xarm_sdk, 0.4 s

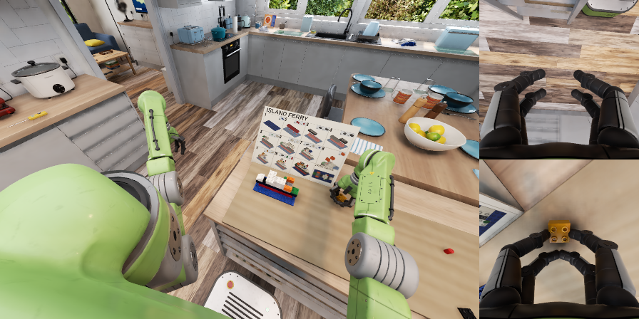R 603 -195 34, 0 1 -100, -47 -88 -1, 25, tips 18 -20 145, 18 21 146, -18 5 141, -18 -5 141. L 405 529 146, 0 0 -100, -100 -4 0, 43, tips 18 30 146, 18 -29 146, -18 -30 146, -18 30 147. Base. Camera 103 38 677, 59 31 -75, 46 -89 0
right.set_servo_cartesian([602.6, -195.3, 33.5, -179.6, 0.2, -28.1])
right.set_gripper_position(167)
right.move_thumb(18.5, -19.5, 145.3)
right.move_index(18.4, 21.3, 145.7)
right.move_middle(-18.4, 4.8, 141.2)
right.move_ring(-18.4, -5.2, 141.2)
left.set_servo_cartesian([405.2, 529.1, 145.7, 180.0, -0.2, -87.5])
left.set_gripper_position(291)
left.move_thumb(18.3, 29.7, 146.4)
left.move_index(18.4, -29.4, 146.1)
left.move_middle(-18.4, -29.5, 146.2)
left.move_ring(-18.4, 29.7, 146.5)
base.move(0.0, 0.0, 0.0)

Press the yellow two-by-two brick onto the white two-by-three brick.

right.set_servo_cartesian([599.1, -185.1, 53.8, -179.7, 0.3, -26.9])
right.set_gripper_position(67)
right.move_thumb(18.4, 5.4, 134.3)
right.move_index(18.4, -17.2, 126.2)
right.move_middle(-18.4, -15.6, 128.8)
right.move_ring(-18.4, 14.8, 129.2)
left.set_servo_cartesian([405.4, 529.0, 145.7, 180.0, -0.2, -87.5])
left.set_gripper_position(293)
left.move_thumb(18.3, 29.9, 146.4)
left.move_index(18.4, -29.7, 146.1)
left.move_middle(-18.4, -28.8, 146.1)
left.move_ring(-18.4, 30.2, 146.4)
